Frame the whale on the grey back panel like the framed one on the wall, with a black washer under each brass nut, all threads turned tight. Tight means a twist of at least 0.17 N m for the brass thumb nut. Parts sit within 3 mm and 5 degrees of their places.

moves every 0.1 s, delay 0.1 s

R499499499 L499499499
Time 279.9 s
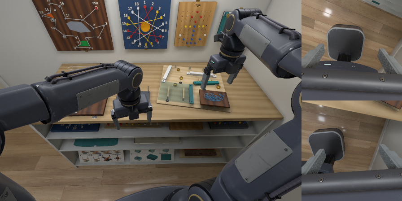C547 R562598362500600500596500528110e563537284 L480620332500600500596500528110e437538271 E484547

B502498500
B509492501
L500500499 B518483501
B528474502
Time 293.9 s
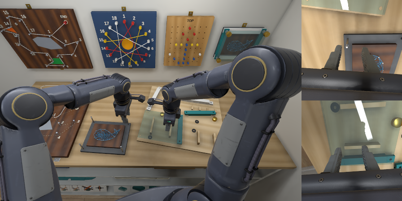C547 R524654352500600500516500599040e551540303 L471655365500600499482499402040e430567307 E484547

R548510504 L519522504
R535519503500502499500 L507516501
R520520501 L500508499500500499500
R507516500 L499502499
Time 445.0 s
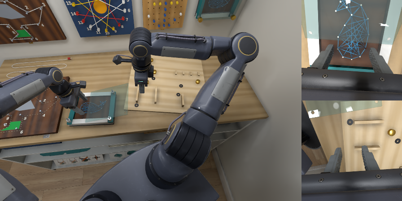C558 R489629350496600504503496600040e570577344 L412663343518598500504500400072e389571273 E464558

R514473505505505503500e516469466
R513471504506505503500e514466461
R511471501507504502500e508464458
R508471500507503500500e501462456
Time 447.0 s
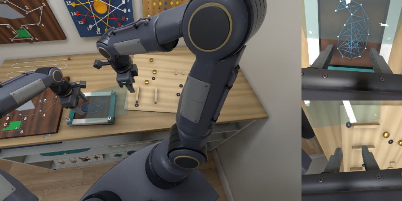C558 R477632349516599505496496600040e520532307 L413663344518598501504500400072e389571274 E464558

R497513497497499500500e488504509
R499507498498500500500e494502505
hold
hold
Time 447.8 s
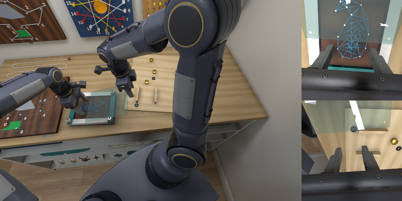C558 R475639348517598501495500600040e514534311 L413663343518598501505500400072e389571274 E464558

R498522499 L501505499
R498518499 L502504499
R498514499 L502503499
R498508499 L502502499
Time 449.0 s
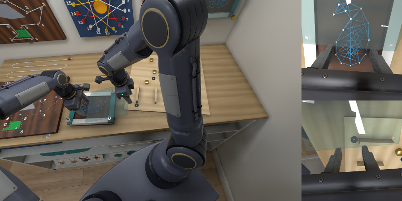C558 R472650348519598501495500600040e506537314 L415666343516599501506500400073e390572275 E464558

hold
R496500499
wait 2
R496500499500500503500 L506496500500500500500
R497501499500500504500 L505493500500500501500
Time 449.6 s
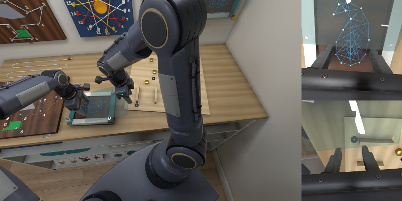C558 R472650348518598501495500600040e506537314 L415666343515599501505500400073e390571275 E464558

R497502499500500505500 L505490500500500502500
R497502499500500506500 L505488500500500502500
R497502499500500507500 L505486500500500503500
R497502499500500507500 L505484500500500504500
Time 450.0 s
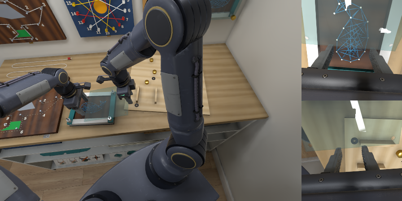C558 R473651348513599501495500600040e509536314 L414663343510599501505500400073e393568275 E464558

R497502499500500507500 L506483500500500504500
R497502499500500507500 L506485500500500504500
R495502500500500507500 L506486500500500503500
R495502499500500507500 L506487500500500503500
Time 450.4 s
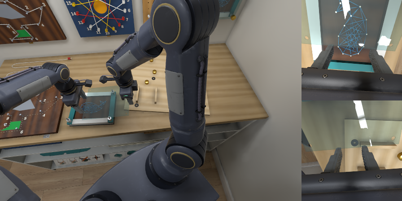C558 R473653348506600500495500600040e512536315 L413657343502600500505500400073e396564274 E464558

R495501499500500506500 L506489500500500502500
R495500499500500505500 L507491500500500501500
hold
L507497500501500499500
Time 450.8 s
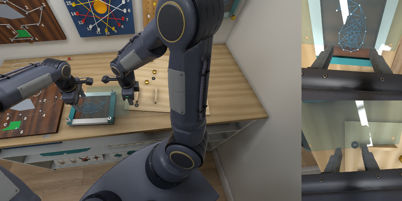C558 R473654348502600500495500600040e513536316 L413654343498600499505500400073e398562274 E464558

hold
hold
R488498499 L500498500
R480498498 L492499499
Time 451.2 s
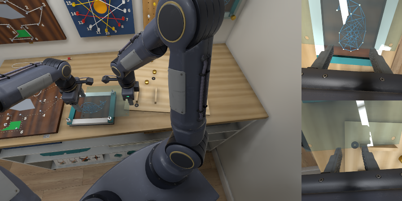C558 R473654348502600500495500600040e512536316 L413654343498600500505500400073e398562274 E464558

R468498497 L480499498
R461499496 L473499498
R459499496 L471500498
R461500496 L473501498
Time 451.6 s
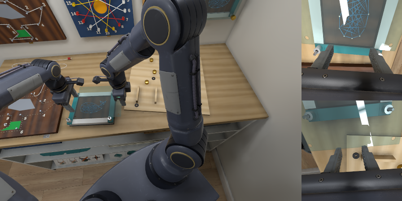C558 R460654347502600500495500600040e504538317 L400654342498600500505500400073e393563271 E464558

R470501497 L482502498500500498500
R477501498 L489502499
R486500499 L498501499
L503500500
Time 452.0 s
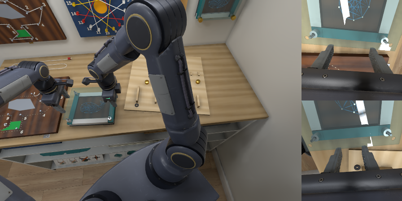C558 R453656346502600500495500600040e499541318 L393655342499600500505500400073e391565270 E464558

hold
hold
R495499499 L507500500
R495501499 L507502500
R495503499 L507504500
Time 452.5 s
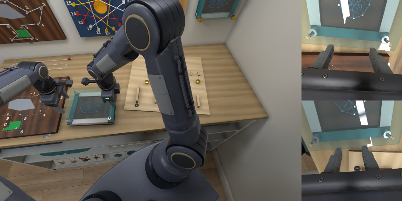C558 R453656346502600500495500600040e498541318 L392656342498600500505500400073e390565270 E464558

R495503499 L507505501
R495504499 L507505501
R495504499 L507505500
R495505499 L507506500
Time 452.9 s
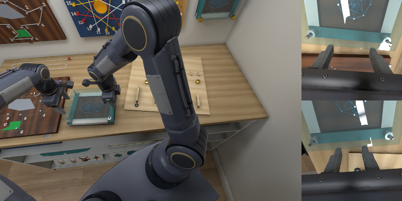C558 R453659346502600500495500600040e497542319 L392658342498600500505500400073e390566270 E464558

R495505499 L507506500
R495505499 L507506500
R495504499 L507505500
hold
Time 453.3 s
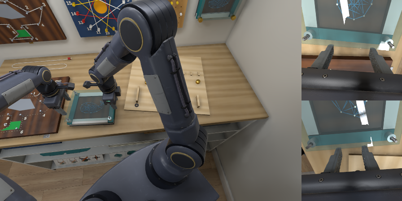C558 R452661346502600500495500600040e495543320 L392661342498600500505500400073e390568271 E464558

R495500499500500502500 L507501501
hold
hold
hold
R495499500 L507500501
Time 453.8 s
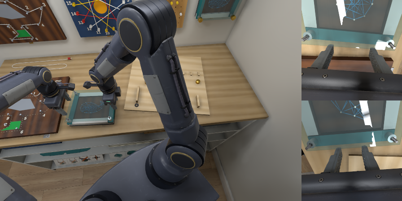C558 R452661346502600500495500600040e495543320 L392661342498600500505500400073e390568272 E464558

R494499499
L506500500
R495499498 L507500499
R496499498 L508500499
L509500500
R497500500 L509500501
R496500500 L508500502
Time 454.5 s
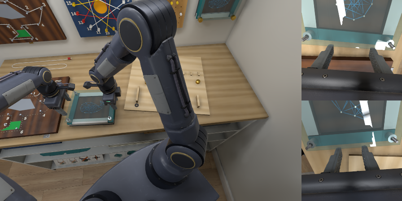C558 R453661346502600500495500600040e495543320 L392661342498600500505500400073e390568272 E464558

R494499501 L506500502
R494498500 L506500501
R495498499 L507499500
hold
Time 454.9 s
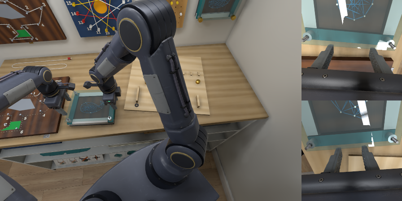C558 R452662346502600500495501600040e495543320 L392662342498600499505500400073e390568272 E464558

hold
hold
R499498499501500502492 L503499500
R503496499 L499497500
R505486499 L497487500
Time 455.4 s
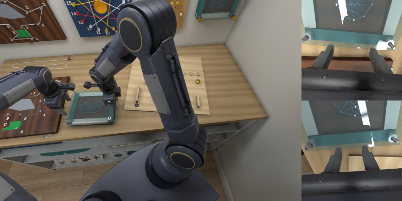C558 R453661346501600500495500600040e496542319 L392662342499600500505500400073e390568271 E464558

R507477502 L497475499
R515475513 L500463496500498500500
R525481525 L502461491500494500500
R534489535 L505473479500484500500
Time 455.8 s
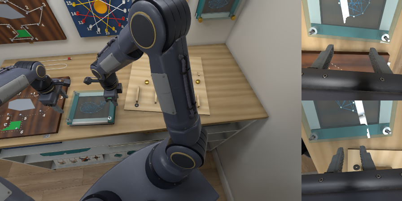C558 R457653350500600501495499600032e505539319 L392650341500600500507500400072e391562267 E464558

R539496539e518501512 L508488467500476500500e502478474
R541499541 L509497460500471500500
R540500541 L509499460500470500500
R540499542 L509500460500470500500
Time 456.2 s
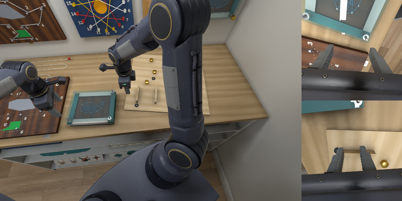C558 R473652366500600500495500600032e513540324 L394646328499600501540501408072e393552255 E464558

R539499541 L509500461500471500500
R539499540 L509499461500471500500
R539501541 L509499460499470499500
R539506540 L509499459499469499500
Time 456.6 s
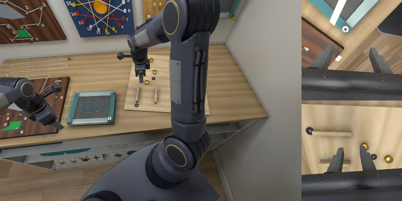C558 R489652383500600500495500600032e519544331 L398646312499600501574501433072e398544244 E464558

R536513536 L509500460500470500500
R523526523 L509500461500471500500
R512535512 L510499460500470500500
R502531502 L509499460499470500500
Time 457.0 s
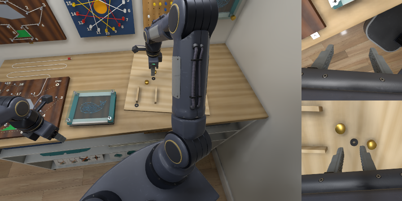C558 R501660396500600500495500600032e520551340 L401646296500600500595501470072e404538232 E464558

R500519499 L508499461500471500500
R499509498 L508500462500472499500
R500502499 L508500465500474499500
L506500473499480500500
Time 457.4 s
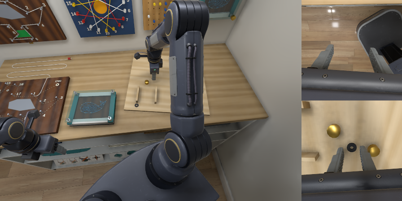C558 R501667396500600500495500600032e519554343 L405646280500600500599500511072e410535221 E464558

L504499484499488500500
L502499493500495500500
hold
hold
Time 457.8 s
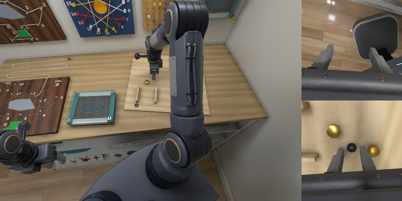C558 R501667396500600500495500600032e519554343 L406646275500600500596500527072e412534217 E464558

hold
R500503499
R500506499
R501508499
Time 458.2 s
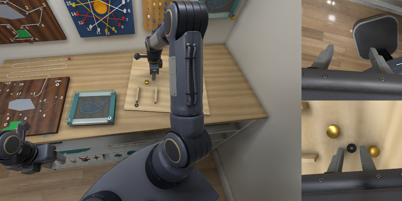C558 R501669396500600500495500600032e518554343 L406646275500600500596500526072e412534217 E464558

R501507499
R501505499
R500504499
hold
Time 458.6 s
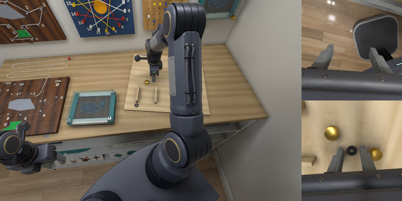C558 R501671396500600500495500600032e518556344 L406646275500600500596500526072e412534217 E464558

hold
R500499499
R500498499
hold
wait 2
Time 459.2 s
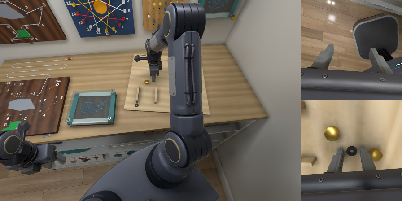C558 R501671396500600500495500600032e518556344 L406646275500600500596500526072e412534217 E464558

hold
hold
R501499499
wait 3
R501499500500501500497
hold
hold
R500500499
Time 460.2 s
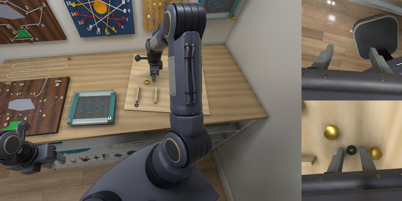C558 R501671396500600500496500600032e518556344 L406646275500600500596500526072e412534217 E464558

R500500499500499500497
hold
R500499499500500500497
hold
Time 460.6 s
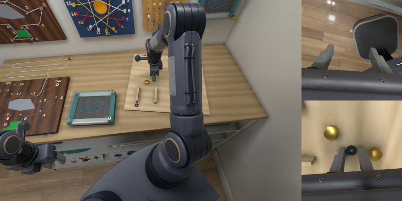C558 R501671396500600500495500600023e518556344 L406646275500600500596500526072e412534217 E464558

R500499499500500500497
hold
R500499499501500500497
hold
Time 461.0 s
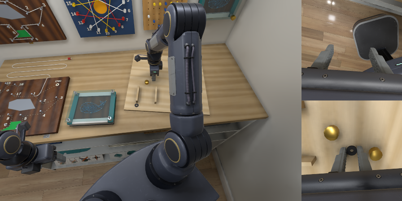C558 R501671396500600500495500600021e518556344 L406646275500600500596500526072e412534217 E464558

R500496499
R501490499
R501479499e501491491
R500467499e503485485
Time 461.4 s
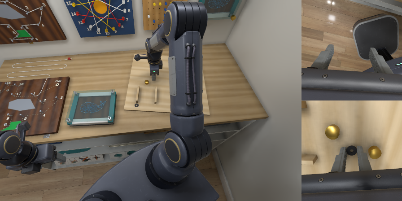C558 R502667396500600501495499600021e519553342 L406646275500600500596500526072e412534217 E464558

R494460496e503483482
R487461492e501483481
R474471485
R461485478
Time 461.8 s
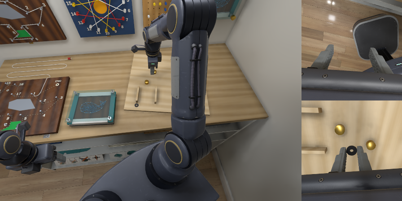C558 R496652393500600501496499600021e519546334 L406646275500600500596500526072e412534217 E464558

R452496472499500500500 L500500499
R450500471
R450500471
R450500471
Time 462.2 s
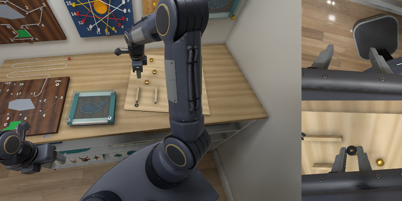C558 R476652382500600500496500600021e511545331 L406646275500600500596500526072e412534217 E464558

R450499471
R450499471
R453500473
R458501476
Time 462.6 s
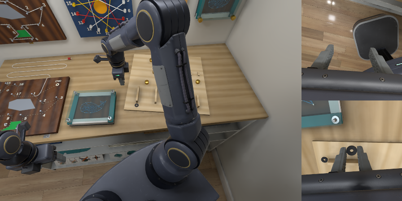C558 R456652371501600500496500600021e500545328 L406646275500600500596500526072e413534217 E464558

R467503481e477505493
R478505487
R490505493
R498503498
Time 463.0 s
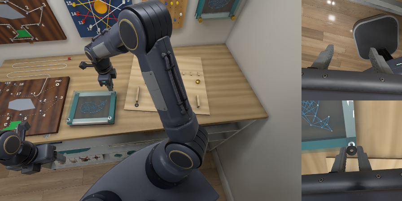C558 R445654365501600500496500600021e493547326 L406646275500600500596500526072e413534217 E464558

hold
hold
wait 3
R502501500
R503503500
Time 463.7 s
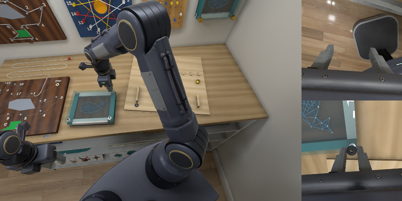C558 R445654365500600500496500600021e493547326 L406646275500600500596500526072e413534217 E464558

R503505500
R503505500
R502506500
R502506499
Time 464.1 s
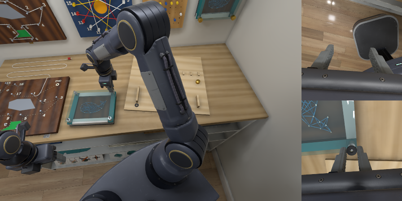C558 R446656366500600500496500600021e493548327 L406646275500600500596500526072e413534217 E464558

R501506499
R501505499
R501504500
R501502499
